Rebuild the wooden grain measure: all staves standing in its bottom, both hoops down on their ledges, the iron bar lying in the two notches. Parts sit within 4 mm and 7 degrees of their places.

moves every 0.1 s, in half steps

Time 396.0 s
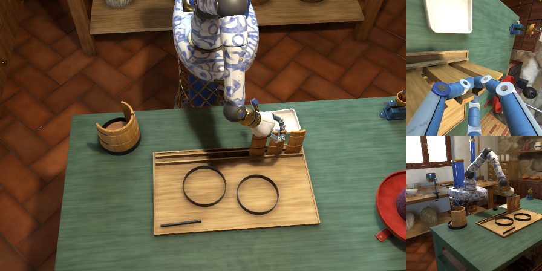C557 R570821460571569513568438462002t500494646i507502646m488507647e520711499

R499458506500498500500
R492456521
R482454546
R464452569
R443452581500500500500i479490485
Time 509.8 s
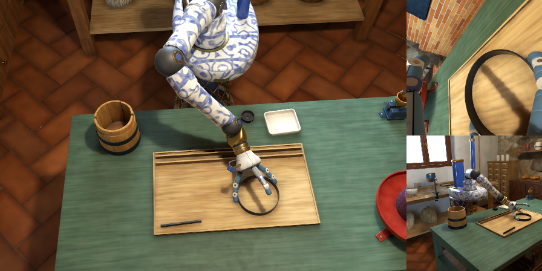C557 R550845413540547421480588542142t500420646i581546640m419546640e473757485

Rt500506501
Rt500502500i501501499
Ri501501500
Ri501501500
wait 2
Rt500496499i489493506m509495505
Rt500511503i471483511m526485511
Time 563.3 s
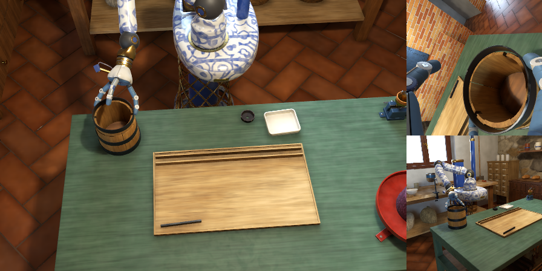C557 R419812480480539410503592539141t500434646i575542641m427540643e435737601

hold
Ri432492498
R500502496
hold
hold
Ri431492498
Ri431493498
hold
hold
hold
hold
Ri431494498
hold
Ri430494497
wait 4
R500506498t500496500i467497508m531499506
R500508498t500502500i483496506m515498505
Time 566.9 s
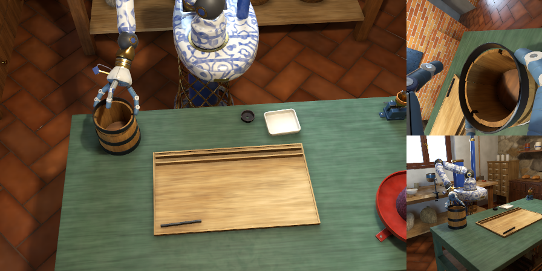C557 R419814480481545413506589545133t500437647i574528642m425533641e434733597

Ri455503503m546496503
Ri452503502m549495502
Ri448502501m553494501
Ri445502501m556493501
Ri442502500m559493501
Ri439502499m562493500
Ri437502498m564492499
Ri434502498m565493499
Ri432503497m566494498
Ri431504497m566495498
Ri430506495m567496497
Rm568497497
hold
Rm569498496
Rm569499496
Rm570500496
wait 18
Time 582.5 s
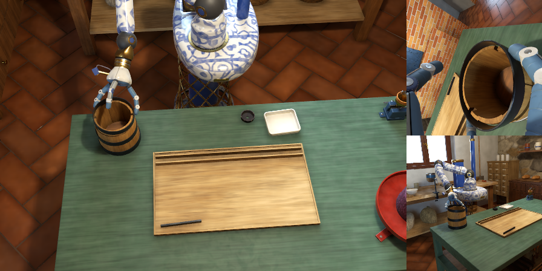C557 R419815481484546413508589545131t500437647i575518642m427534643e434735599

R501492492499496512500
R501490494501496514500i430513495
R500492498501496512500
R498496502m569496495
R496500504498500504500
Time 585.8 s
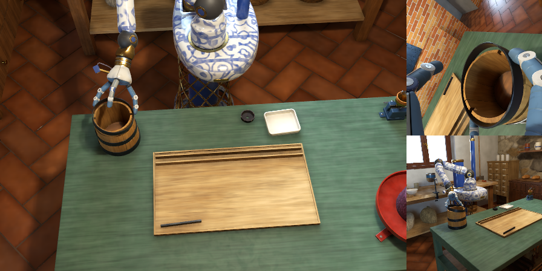C557 R418813481481545413499589546131t500437647i571522644m428541642e435733598

R498500500500500496500
R496502500499500492500
R496504502499500490500
R498504502499498490500
R498504500497498490500
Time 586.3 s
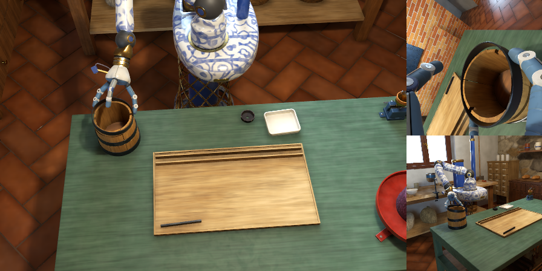C557 R417814482484545412503589545130t500437647i571521644m428540643e435736601

R496506500497500490500
R496506498497500490500m559480498
R498504498499500490500
R498506498499500490500
Rm560481498
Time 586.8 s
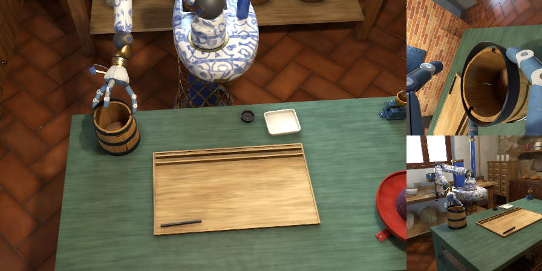C557 R417815482486545412509589544128t500437647i570517644m429539643e435741604

Rm560482498
hold
hold
Rm560483498
hold
Rm561483498
Rm561484498
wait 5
Rm561484498
Rm561484497
hold
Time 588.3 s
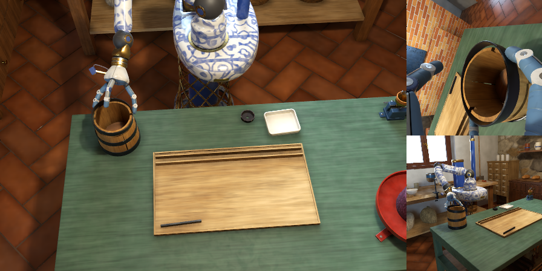C557 R417815482486545412510589544128t500437647i570516644m429540643e435741604

Rm561484497
hold
hold
Rm561485497
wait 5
R500502498500498502500
R500500500500498504500
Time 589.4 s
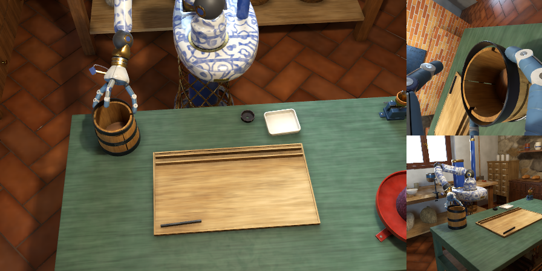C557 R417815482487545412509589544128t500437647i570516644m429541643e435741604

R502498500501498506500
R502496502501500508500
R502496504
R503498506
R501500508
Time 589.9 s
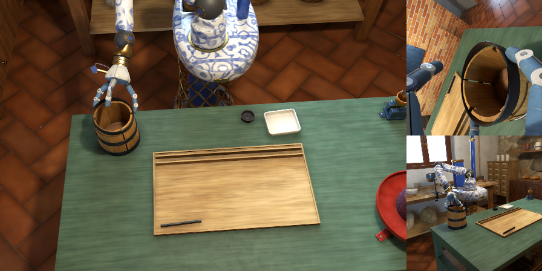C557 R418814483485545412506589544128t500437647i570517644m430541643e435739604

R501500508
hold
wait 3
Rm561483498
hold
hold
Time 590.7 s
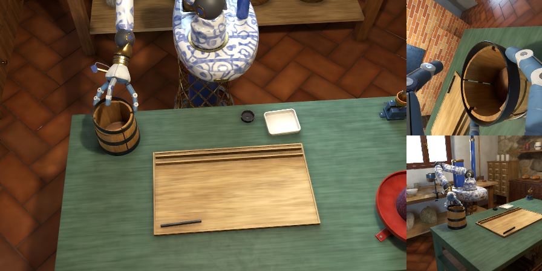C557 R418815484485545412506589544128t500437647i570517644m430541643e436740605

hold
hold
Rm560482498
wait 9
Rm560482498
hold
hold
Rm560481498
hold
hold
R498500498
hold
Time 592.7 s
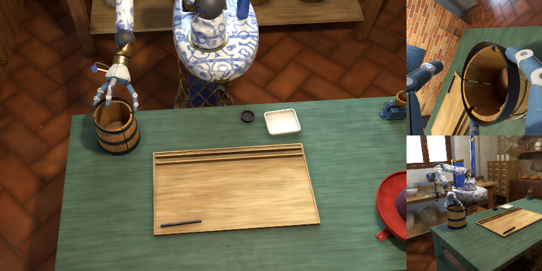C557 R418815484485545412506589545128t500437647i570517644m429541643e436740605

R496502500498500498500m560481498
R496504500498500496500
R496504500499500494500
R498504498499500494500
R498506500499500492500m559481498
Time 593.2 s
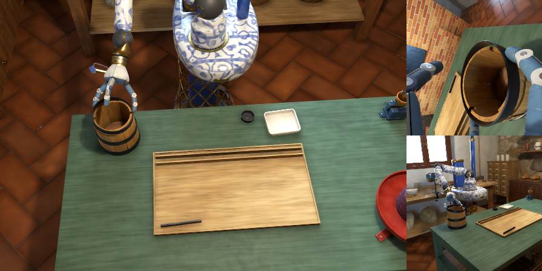C557 R417815484487545412510589544128t500437647i570516644m430541643e436743607

R496506500497500492500
R498506498497498492500
R498504498499498494500
R500504498
hold
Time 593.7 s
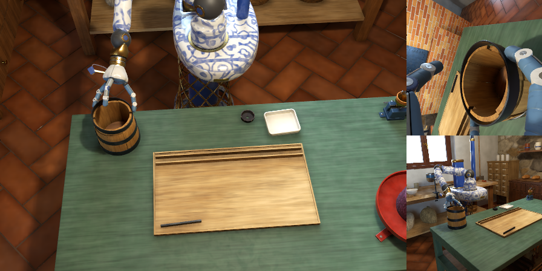C557 R416816484489545411514589543128t500437647i570515644m430541643e436747609

Rm559480498
hold
hold
Rm558480498
hold
hold
hold
hold
hold
Rm558479498
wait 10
Rm558478498
hold
Rm557478498
R500500498498500496500
R500502498497500494500
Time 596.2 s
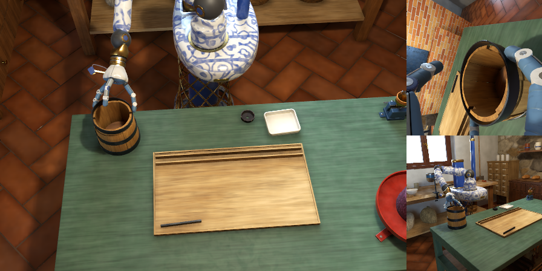C557 R416816484489544411514589542128t500437647i570515644m430541643e436748610

R500504498499500492500
R500506498499498492500
R500508498499498490500
R500510498499500488500
R502512498499500490500
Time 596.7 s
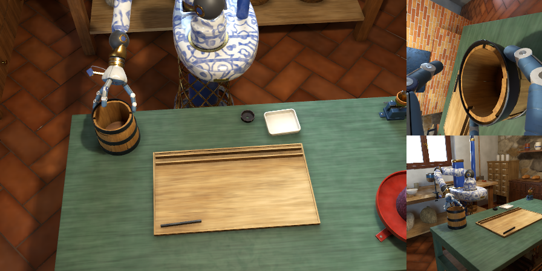C557 R415818484492544411520589542127t500437647i570514644m430540643e436753611

R502512498499498490500
R502512498499498490500
hold
Rm558481498
R500504498
hold
Rm559482498
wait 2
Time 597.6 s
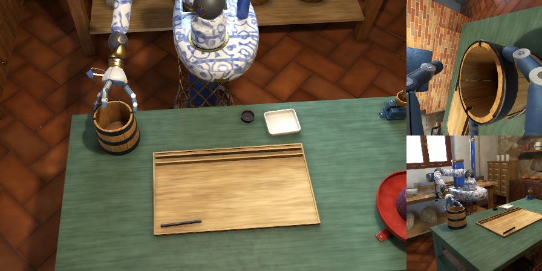C557 R416819484494544411523588542126t500437647i568513644m429539643e436756612

Rm559483498
hold
hold
Rm560483498
hold
Rm560484498
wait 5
Rm560484498
Rm561484497
Rm561485497
hold
hold
hold
hold
R500506498
R500510498
R498512500
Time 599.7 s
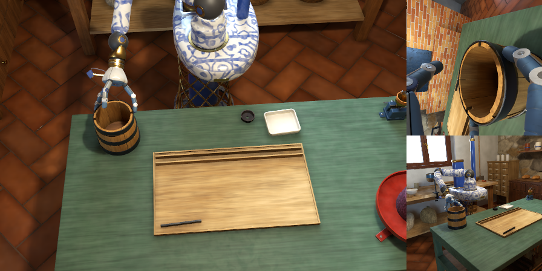C557 R416820484494544411523588542126t500437647i569513644m430540643e436757612

R500514498
R502514496
R504514496
Rm561486497
hold
Rm562488497
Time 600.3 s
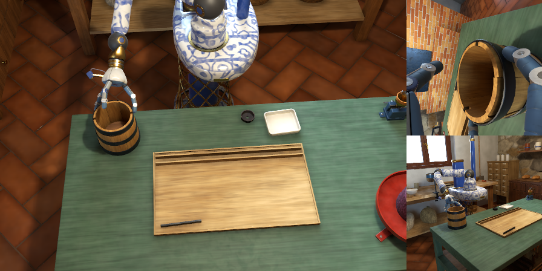C557 R415821485494544411524588542126t500437647i568513644m430538643e436758612

hold
hold
Rm562489497
hold
hold
Rm563490496
hold
hold
hold
Rm563491496
hold
Rm564491496
hold
Rm564491496
Rm564492496
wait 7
R502512496502500500500
R502514496506500499500
R501514494508500499500
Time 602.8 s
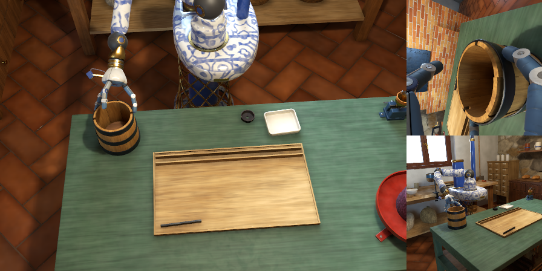C557 R416821485495546411524587544125t500437647i568513644m431541643e436756611

R501514494508500499500
R499510494508500501500m558487495
R499510494506500501500m558486495
Ri445525494m550482495
Ri464516492m531481495
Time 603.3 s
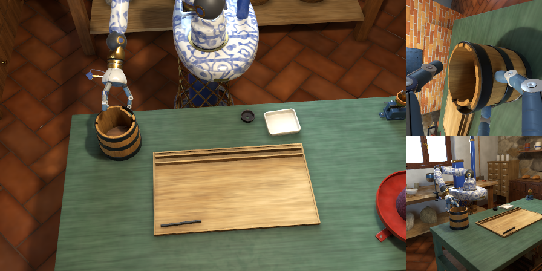C557 R416823485495552415524584549090t500437647i531528646m469544644e434749607

Ri478511494m521484497
Ri482512495m518483498
Ri487513496m514482499
Ri491514497m511481500
Ri495515498m508481501
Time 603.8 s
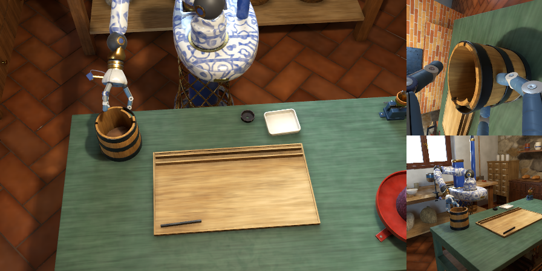C557 R416823485495552415523584549089t500437647i526537645m470539645e434749607

Ri500514499m505481501
Ri521496503m496488501
R498498498i526492502m490491501
Ri522491501m486493502
Ri513495500m484495502
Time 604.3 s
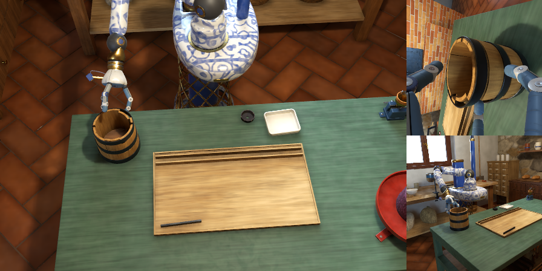C557 R416823484495552414524584549098t500437647i551533647m464530647e434750607

Ri506497500m483497501
Rm485498500
Rm486497499
Rm489497498
Rm493499498
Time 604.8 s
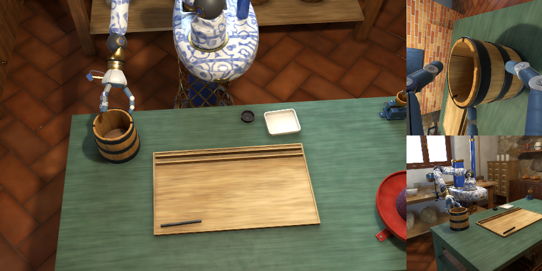C557 R416823484495551414524584549110t500437647i554531647m443527647e434750607

Rm495499499
Rm501503500
Rm504504501
R500498500m505504501
R501486508
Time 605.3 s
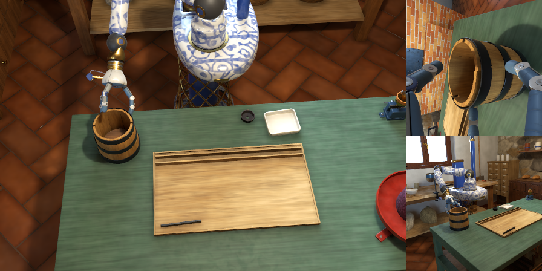C557 R416822484495551414524584549110t500437647i554531647m444531647e434749607

R501472516
R502460520
R502458520502498502500t500502500i498499500m502500500
R505466512505494508500t500507500i494496500m507497500
R508476499507488515500t500511500i490495500m510495500
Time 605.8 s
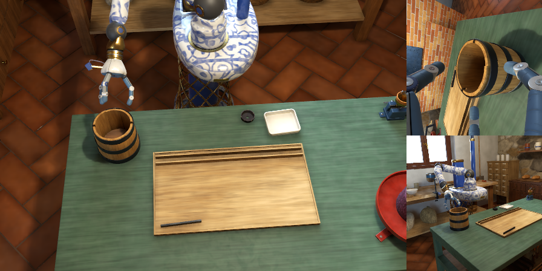C557 R416813489495553416519584551102t500442647i551529647m449530647e439742611

R517480482510480523500i490495500m510494500
R527480469513476531500t500506500i490495500m510494500
R540480452515470537500t500504500i490494500m510494500
R551482437518466541500t500504500i490494500m510494500
R556490425520462540500t500506500i490494500m510494500
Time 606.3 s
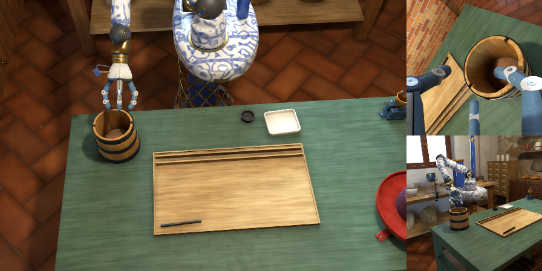C557 R427809477498563423478575562072t500451647i536521647m464521647e438722593

R559500417520460540500t500510500i489494500m511494500
R558510411518458541500t500512500i489493500m511494500e534424334
R560516408518456541500t500512500i489493500m511494500e545440331
R560522404517456539500t500513500i489493500m511493500e550462341
R560528402517454539500t500513500i494497500m505497500
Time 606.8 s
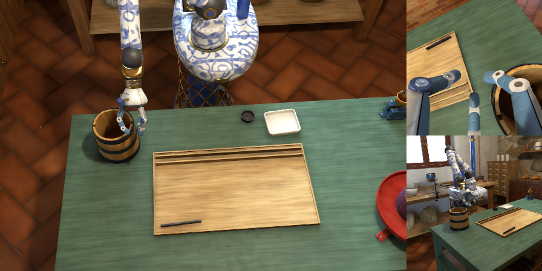C557 R443814453501575434430548554037t500469647i521512647m479512647e447705551

R560536400519452536500t500513499i495497499m505497499
R557540399519452536500t500505498i493496497m507496497
R555546399517452535500t500512494i481489490m520489490
R557550399517450533500t500501500i499500500m501500500
R555552399517448531500t500508498i493496497m507496497e498578412
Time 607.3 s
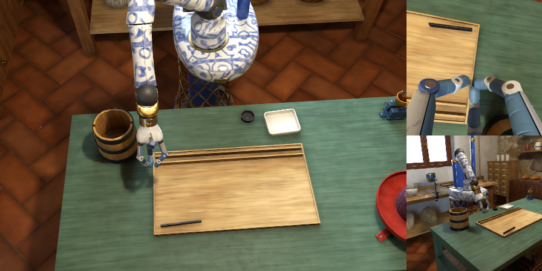C557 R458826426503586448403515519011t500482644i510506643m490506643e455713519

R553552397517448529500t500495503i509505505m491505505e493594418
R553550397516448527500t500498501i503501502m498501502e499606418
R553550397514446527500t500497502i507504503m493504503e515614416
R549546399514446525500t500500501
R548542403514446523500
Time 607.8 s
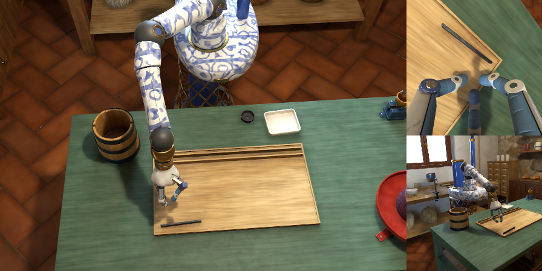C557 R471839399503593464405491470022t500480646i516509646m484510646e458741497

R541532418514452519500
R533524437511460515500
R520516458507470509500
R514512475505480506500
R505506490
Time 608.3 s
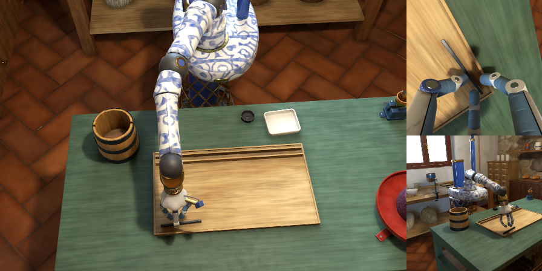C557 R478844387503596473419486442023t500480646i517509646m483510646e476763483

R502502498500498502500
R498500500
hold
hold
R502504502
R506512501500498500500
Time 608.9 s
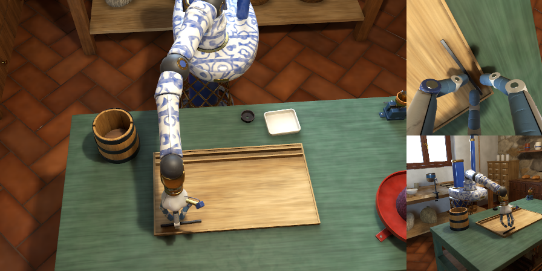C557 R478845387503596473420486442023t500480646i517509646m483510646e477764483

R510522503
R512530503500498500500
R510532503500498500500
R506528501
R504524502500498500500
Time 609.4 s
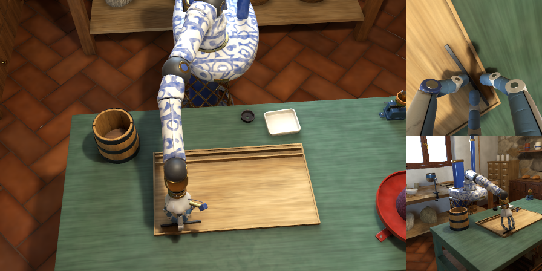C557 R481851387503596472421486441022t500482646i517509646m483510646e478768482

R502528502
R500530500t500497502m499499501
R500528498500500500500t500498502i498499500m498499502
R506522499t500504500i496498500m495500505
R506518501t500505500m494501506
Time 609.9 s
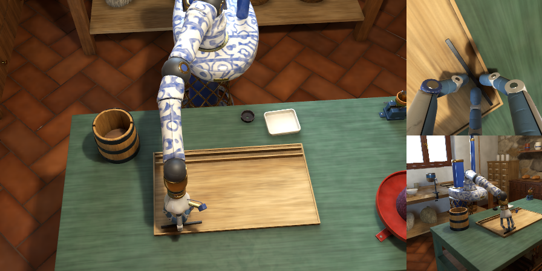C557 R480853388502596472421485441015t500482647i515509646m492508641e477769483

Rt500505500i496498500
R506516501t500505500i496498500m493500506
Rt500505500i500499500m493500506
Rt500505500i500500499m493499506
Rt500505500
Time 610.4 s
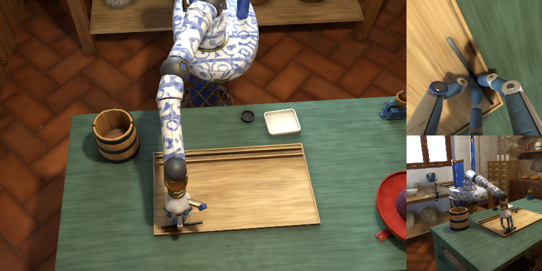C557 R480853388502596471421484441008t500490647i513508647m494508641e477768483

Rt500505500m493499506
Rt500505500m493499506
Rm493499506
Ri500500501m493499505
Rm494498505
R506514499
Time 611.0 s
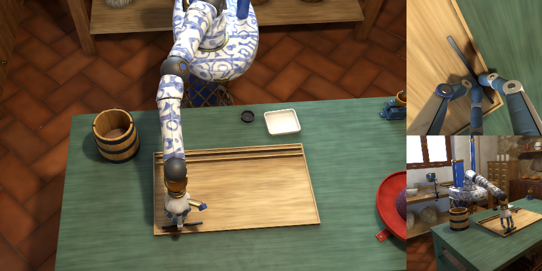C557 R480853388502596471421484441004t500495647i514508647m496508641e477768483

R506502499i500500499
R506486499m494498505
R504474504m496497504
R497462508502500500500m500497502
R480460526504500500500m503497500e463464513
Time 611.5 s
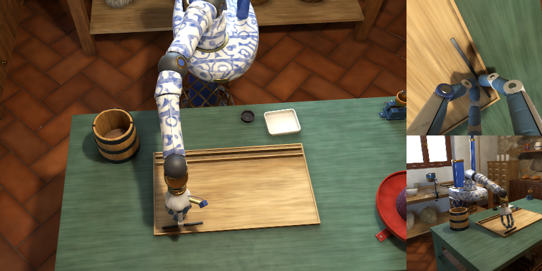C557 R480847389503596473421485440005t500495647i514508646m492506647e475763483

R464464545508502499500m504496500
R447460565508502499500t500502499i499500500m502498499
R437454580508502499500t500510495i490494495m511492493
R431452586510500499500t500518489i480489488m520487484
R429450589512500501500t500522485i476486483m526484478e437438562
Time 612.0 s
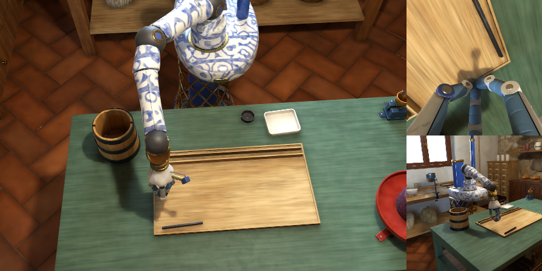C557 R465835408502598479421489440000t500497646i508505643m495506646e458746495

R431450586510502501500t500515490i487492491m518487486
R431450586510502499500t500507495i496497497m509492493
R431452586510502499500t500501499i504502502m501497499
R431452586510502501500t500501499
R431452588510502501500t500501498e468458569
